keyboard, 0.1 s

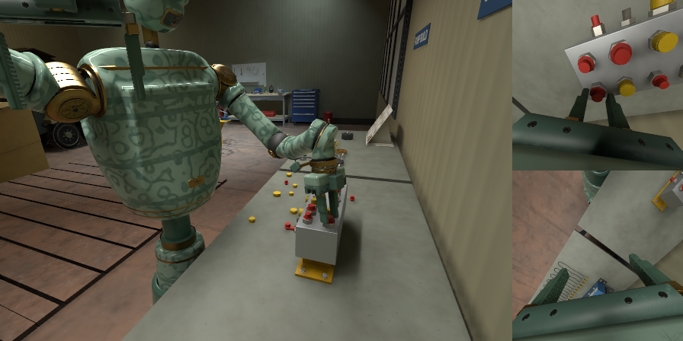R -201 12 313, 0 100 0, 88 0 47, 110. L 179 355 604, 11 98 -18, 79 2 61, 32. Base. Camera 1395, -1 34 94, 100 4 0

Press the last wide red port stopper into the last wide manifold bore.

L> r7 w1 z2
